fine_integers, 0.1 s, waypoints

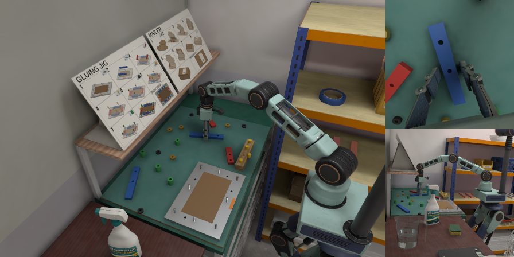R 635 -283 38, 0 0 -100, -25 97 -1, 48. Base. Camera 186 829 1010, 34 -71 -62, -91 -41 -3
63456,-28316,3796,-3991,31137,-83,4754,0,0,0

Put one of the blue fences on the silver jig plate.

63443,-28315,3612,-3987,31125,-94,4754,-7,20,0
